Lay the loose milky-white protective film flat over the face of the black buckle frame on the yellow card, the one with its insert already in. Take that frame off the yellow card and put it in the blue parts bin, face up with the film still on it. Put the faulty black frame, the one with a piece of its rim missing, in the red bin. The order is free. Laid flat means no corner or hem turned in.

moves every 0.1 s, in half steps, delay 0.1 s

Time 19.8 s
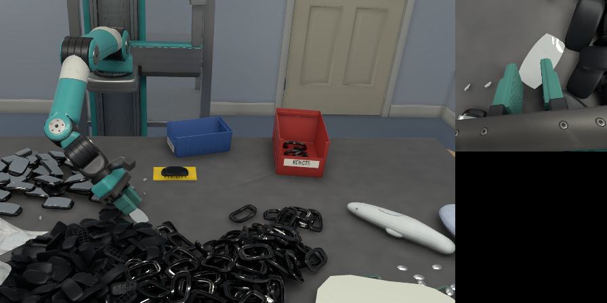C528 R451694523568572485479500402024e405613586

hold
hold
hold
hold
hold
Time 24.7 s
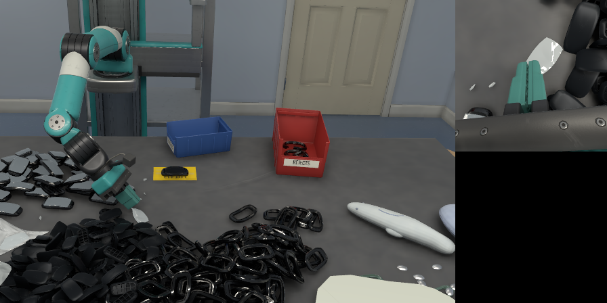C528 R451690523568572485479500402001e406609587

R500484502
hold
hold
hold
hold
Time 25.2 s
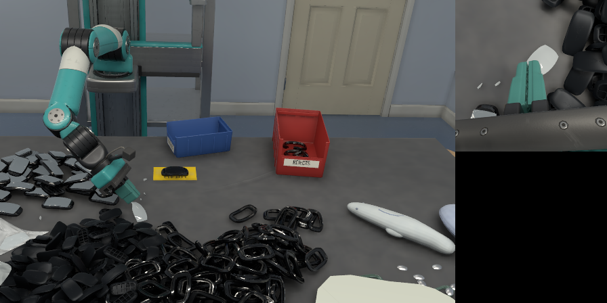C528 R451687523568572485479500402000e405608588

hold
hold
hold
hold
R500500500
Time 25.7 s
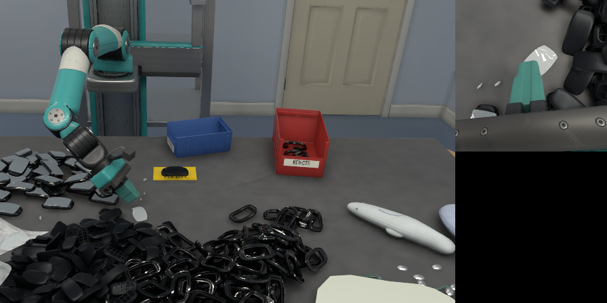C528 R451687523568572485479500402000e405608588

hold
R500500500500500500540
R500500500500500500540
R500500500500500500536
hold
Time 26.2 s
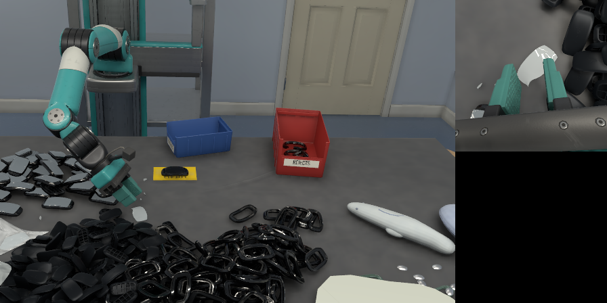C528 R451687523568572485479500402044e405608588

hold
hold
R503510510500500500474
R506522520
R506530518
R503532510
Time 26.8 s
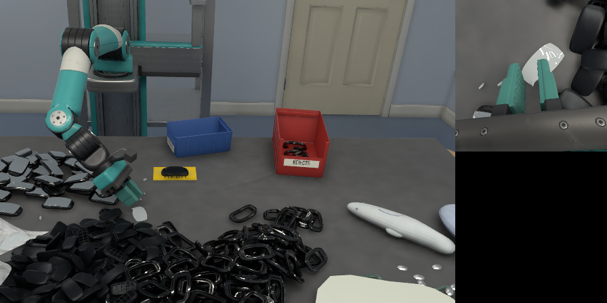C528 R452691526568572485479500402018e406608588

R500526504
R500518502
R500508500
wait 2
R500508500500500500482
hold
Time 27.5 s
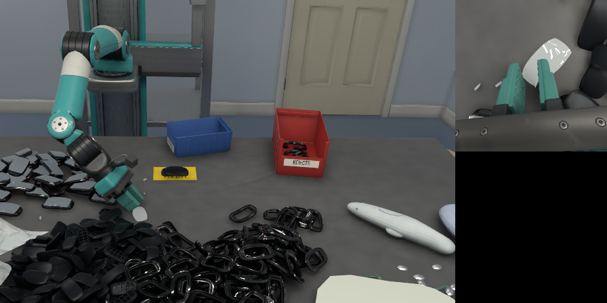C528 R452694526568572485479500402018e406610587

hold
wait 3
R502506498
R502500498
R502494498
R502484500
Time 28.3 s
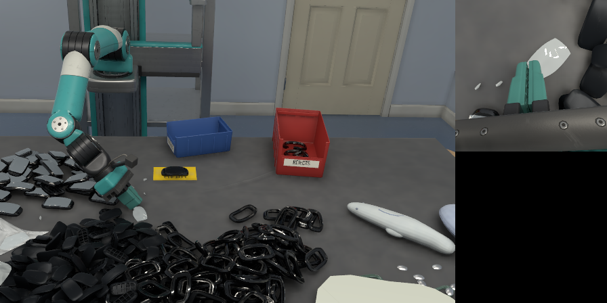C528 R452694526568572485479500402001e406610587

R500478500
R500476500
R500480500
R500478500
R500484500
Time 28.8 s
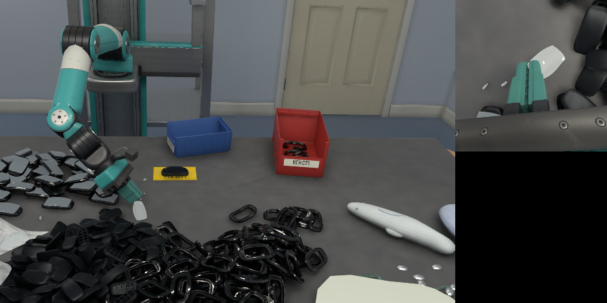C528 R452689526568572485479500402001e406606588

hold
hold
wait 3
R500478502
R500456504500498500500
R505438512500492502500
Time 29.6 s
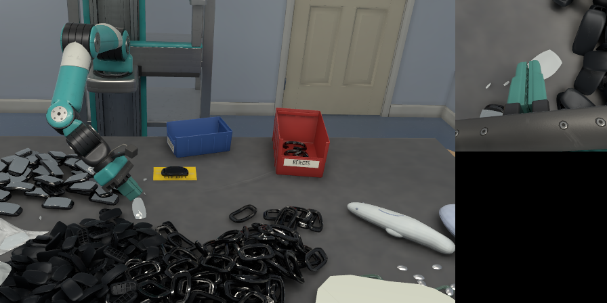C528 R453684526568572485479500402001e406601590

R512440523500484502500
R522458540500474500500
R527486550502466500500
R531500557502460500500
R531504559500460500500
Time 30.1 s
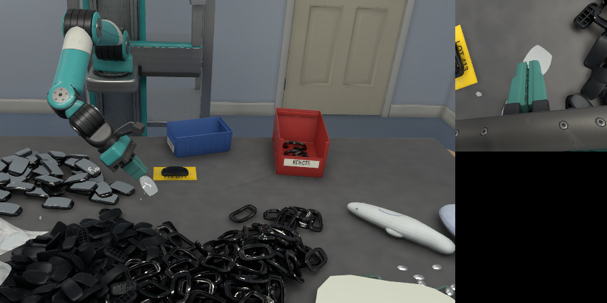C528 R457674535569572500500500400001e408596592

R531504559500460500500
R529502556500462500500
R529504558500460500500
R529504558502460500500
R529504556502462500500
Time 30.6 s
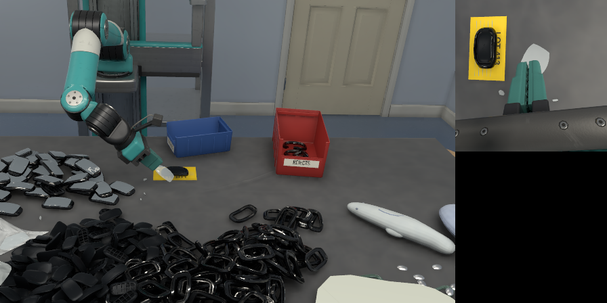C528 R465675551565572524535500406001e414597592

R527502556500462500500
R525502558500462500500
R525502556500462500500
R524504548502466500500
R520504542502470500500
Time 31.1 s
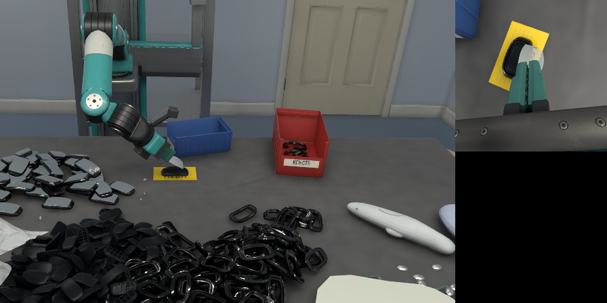C528 R472676565553572544564500423001e421597592

R515502533500478500500
R512500525500484500500
R507500513500490500500
hold
hold
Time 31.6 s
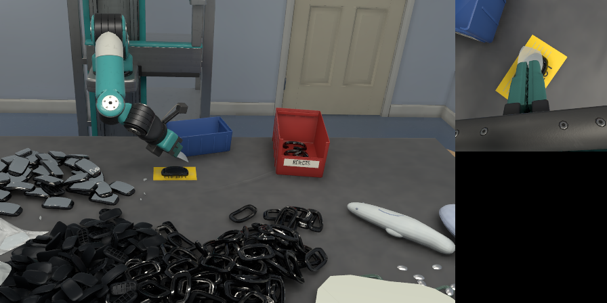C528 R475677572545572552576500435001e425598593

hold
hold
hold
R496510496
R493520491
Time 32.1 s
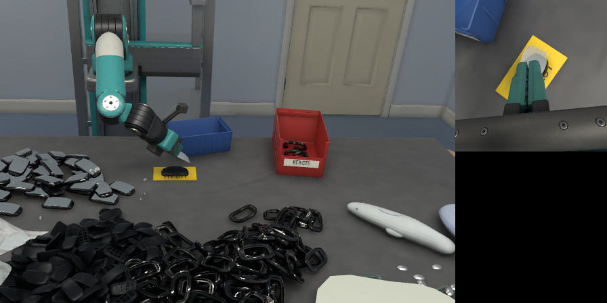C528 R475677572545572552576500435001e425598592

R491522489
R493520491
R493518495
R496516498
R492514503
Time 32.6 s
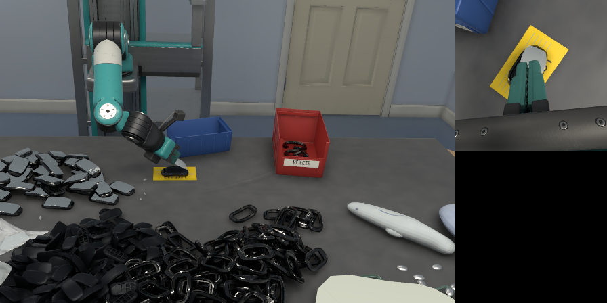C528 R473682569545572552576500434001e424603590

R486516505
R482516506
R485520509
R487522511
R489520511
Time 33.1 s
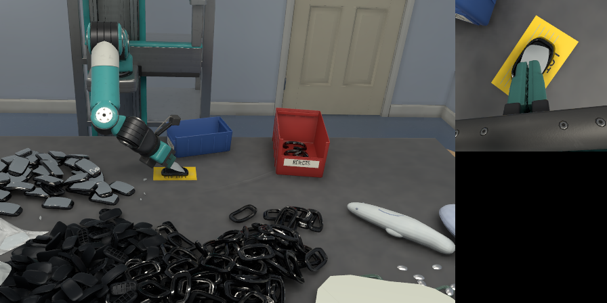C528 R470687571546572552576500434001e422603590

R493518509
R497514508
R499508506
hold
hold
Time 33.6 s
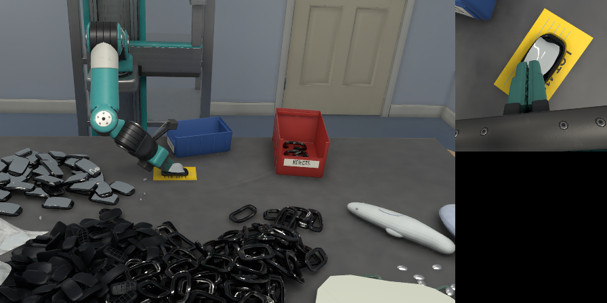C528 R468690573545572552576500434001e422603590

hold
R500500500500500500540
R500500500500500500540
R500500500500500500540
R500500500500500500528
hold
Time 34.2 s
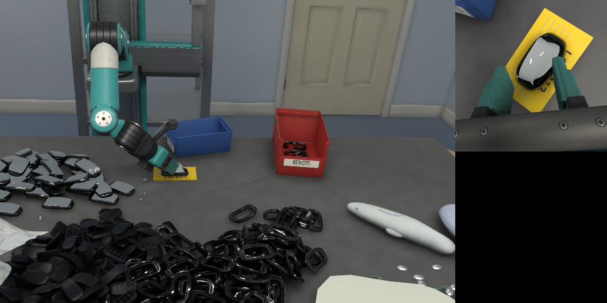C528 R468690573545572552576500434056e422603590

hold
R502490500500504500500
R504474500500510500500
R506470501500520500500
R508480503500528500500
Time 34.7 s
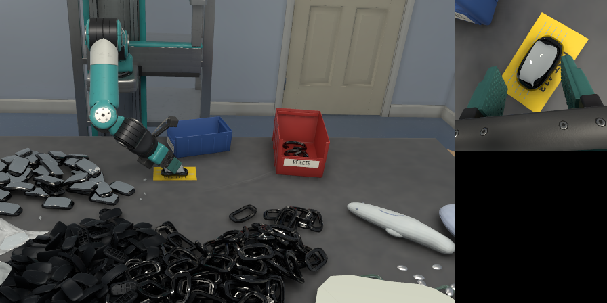C528 R469686573549572549571500429065e422598592

R508490503500534500500
R510492501500536500500
R510492501500538500500
R510492503500538500500
R510492503500536500500
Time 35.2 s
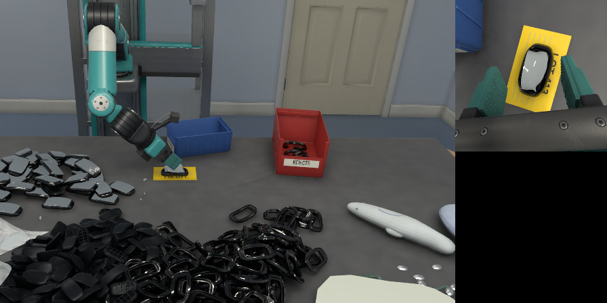C528 R471684574561572533547500412065e420591595

R510492501500536500500
R510494501500534500500
R508494501500530500500
R506496501500524500500
R504496500498518502500
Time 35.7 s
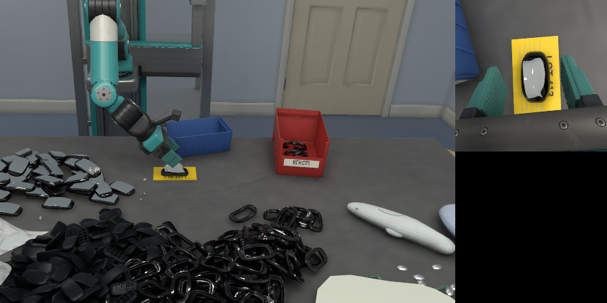C528 R474683574568572512517500401065e421583600

R502498500500512500500
R502498502500506500500
hold
hold
hold
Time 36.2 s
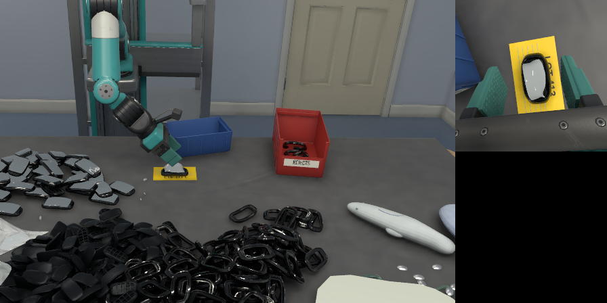C528 R474682574569572508511500401065e421581601

R498502500499500510460
R498506500498500520460
R500508504496500526460
R496510502497500530460
R496508504497500534476
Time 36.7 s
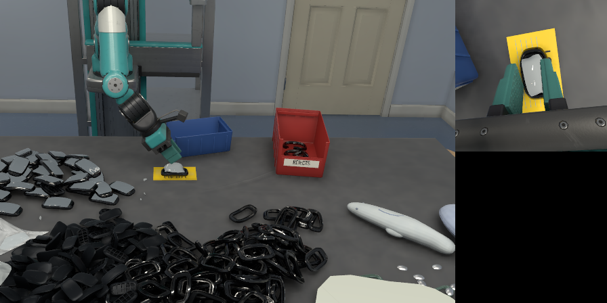C528 R474684575555583506511500401003e426577605

R496508502497500536500
R496506504495500537500
R496506502495500537500
R496506502495500535500
R496508502497500534500
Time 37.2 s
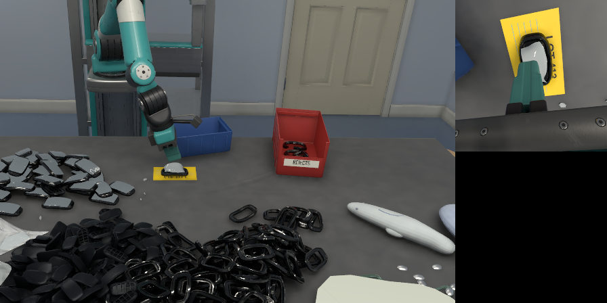C528 R472686575526597503511500401000e437574612

R496504502497500530500
R498504502496500524500
R498506502498500518500
R498508502499500514500
R498514502499500510500
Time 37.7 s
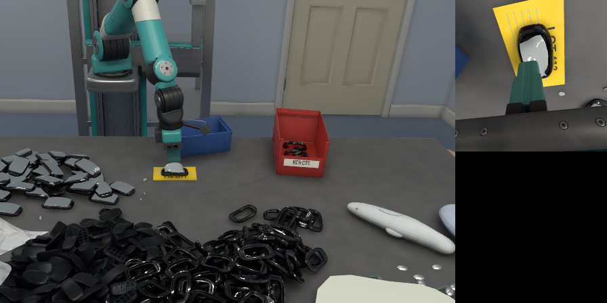C528 R472688576506600501511500401000e444575615

R498518500
R500520500
R498518498
R500512500
hold
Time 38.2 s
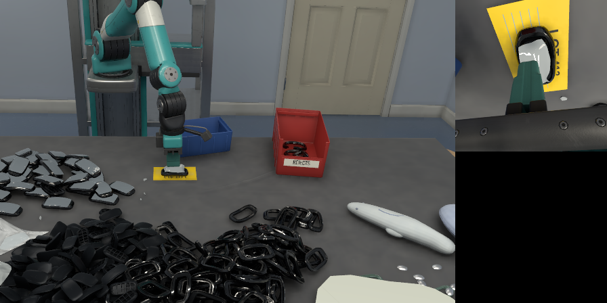C528 R471692576503600500511500401000e446578613

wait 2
R500502500
R500506500
R500508500
R500506500
R500504500
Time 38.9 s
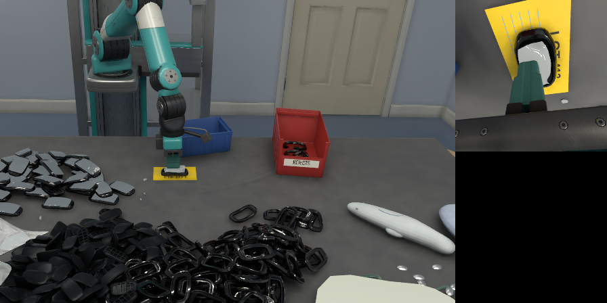C528 R471693576503600500511500401000e446578612

hold
hold
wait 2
R500488500
R500476500502500496500
R498472498501500490500
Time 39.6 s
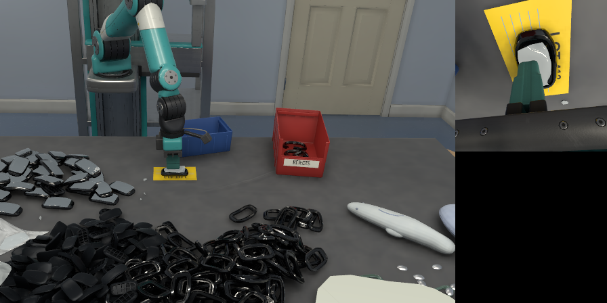C528 R472692576504600500511500401000e445577613

R496478498503500484500
R496484498502500482500
R498486498501500484500
R500492498
hold
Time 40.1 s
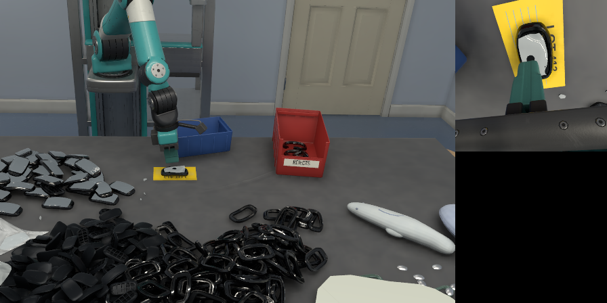C528 R471687576517599501511499401000e439574613

hold
hold
R502498500501500490540
R504498500502500480540
R504498498504500474540
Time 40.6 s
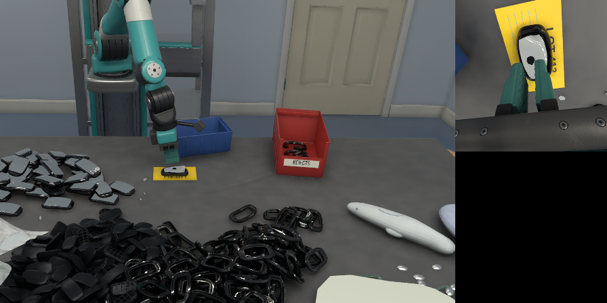C528 R471687575524597502511500401034e437574612

R506496499505500469532
R506494499505500465500
R506494497503500466500
R506494497503500466500
R506494497503500468500
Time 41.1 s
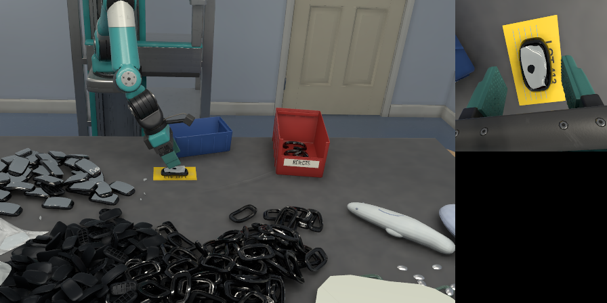C528 R473686575548588505511500401066e430576607

R506494497503500470500
R504494498504500474500
R504496500502500480500
R502496500501500486500
R502498500501500492500
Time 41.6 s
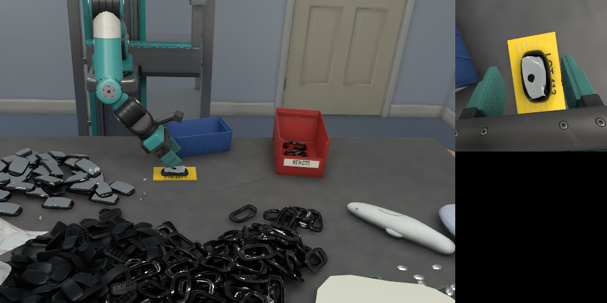C528 R474684575567574507511500401066e422581601

hold
hold
hold
R502520502
R504540502500498500500
R506544501
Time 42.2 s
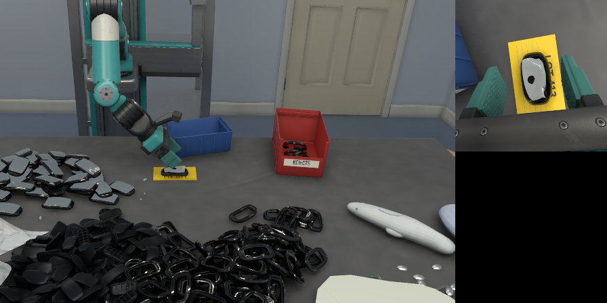C528 R474687575569572508511500401066e422586598

R508532499
R506522499
R504514502
hold
R500502500
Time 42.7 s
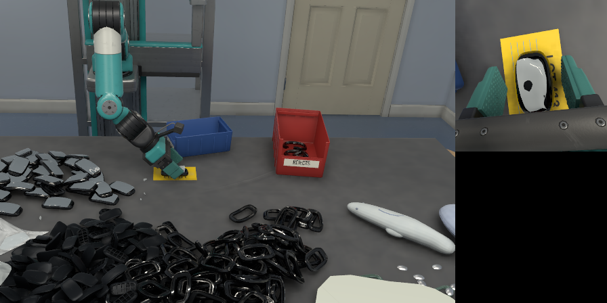C528 R476693575569572508512500401066e423590596

hold
hold
R500500500500500500460
R500500500500500500460
R500500500500500500460
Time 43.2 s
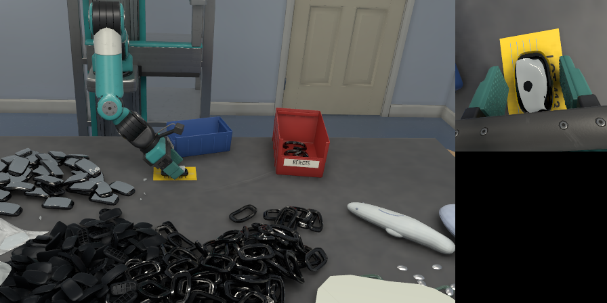C528 R476694575569572508512500401045e423590596

R500500500500500500460
R500496500500500500490
R496472500500500500490
R494444503500500500490
R495424512500498500500
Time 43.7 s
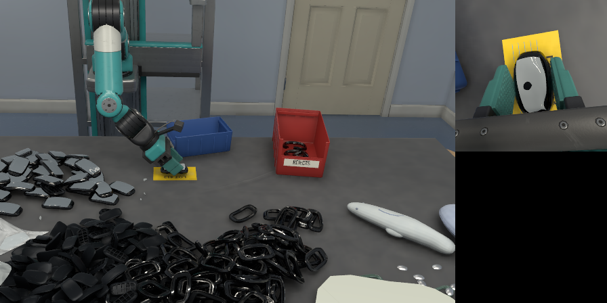C528 R475688575569572508512500401044e422586598

R501420530500494500500
R511432557500490500500
R521446580500486500500
R527464594500484500500
R527476596500484500500
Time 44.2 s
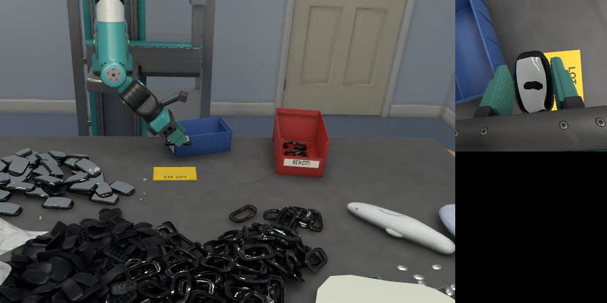C528 R478672591567573514521499402044e424570611

R529486598502484500500
R529494596502484500500
R526502586500486500500
R520504570500488500500
R515504557500490500500
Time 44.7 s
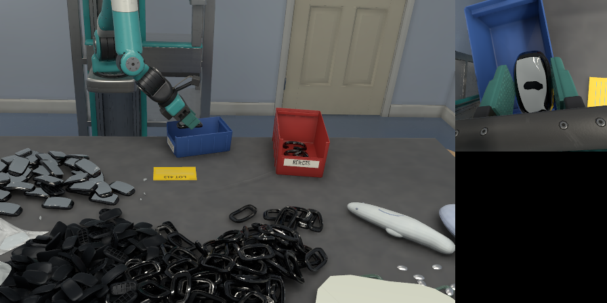C528 R485671614565573523533500406044e431565618

R512502543500492500500
R506502524
hold
hold
hold
R506522501
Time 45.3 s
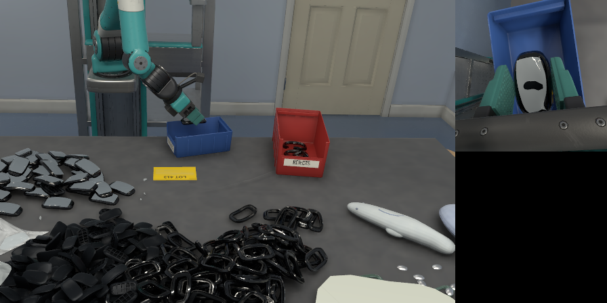C528 R486671620564573525537500407044e434565620

R512546505
R515560507
R515562507
R514558505
R512552505
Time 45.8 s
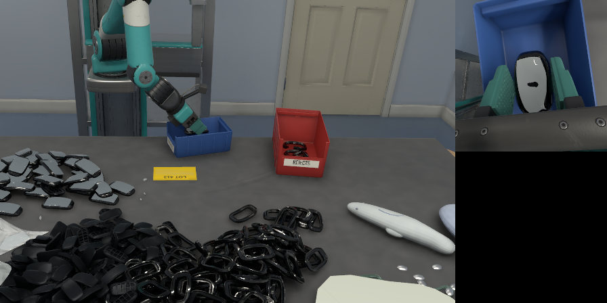C528 R489682621564573525537500407044e440574613

R510540505
R508532503
R506520501
R504514500
hold
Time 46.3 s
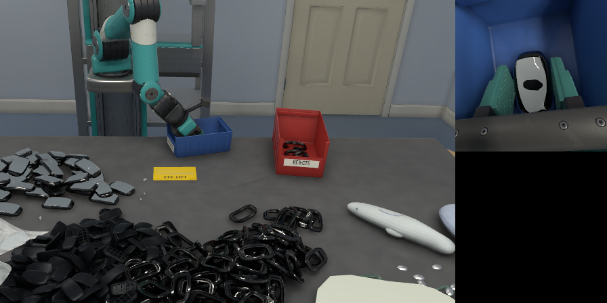C528 R492693622564573525536500407044e446584608

hold
hold
R500500502500500500511
hold
R500500500
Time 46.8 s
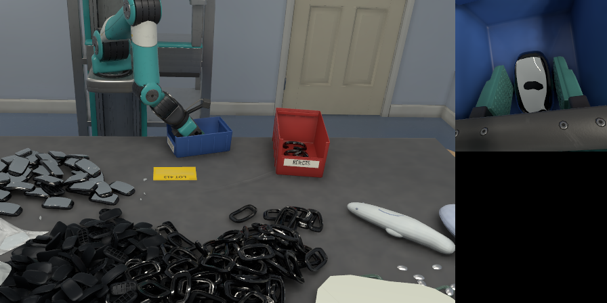C528 R492693622564573525536500407055e446584608

hold
R496484498
R488456495
R481428494
R477410492
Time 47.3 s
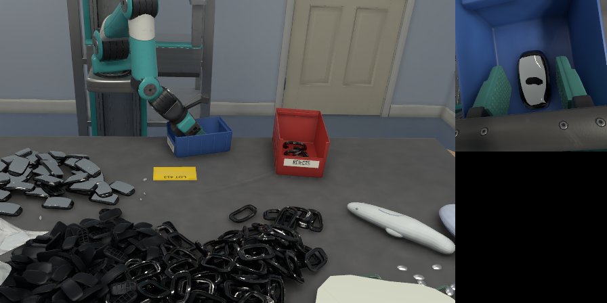C528 R490685621564573525536500407055e441576612

R475408490
R475414490
R477428492
R481446494
R490466495
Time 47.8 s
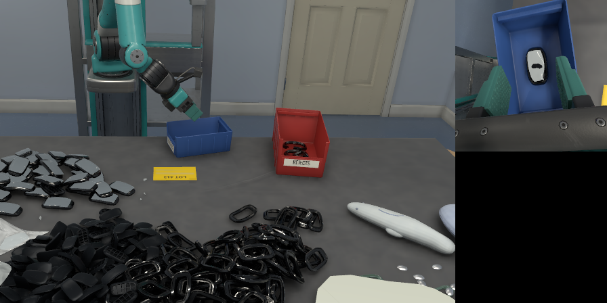C528 R484665619564573525536500407055e430560625

R496484496
hold
R500500500
hold
hold
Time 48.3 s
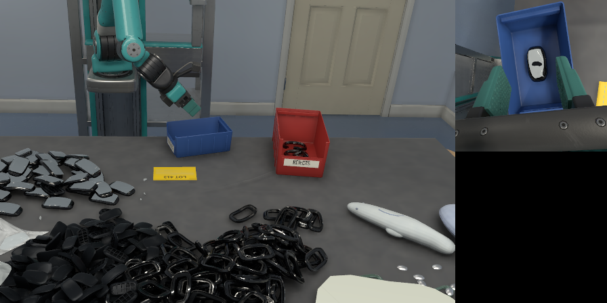C528 R483662618564573525536500407055e428559626

hold
hold
hold
hold
hold
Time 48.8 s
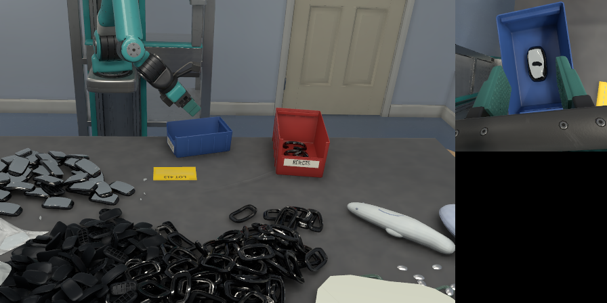C528 R483662618564573525536500407055e428559626

done
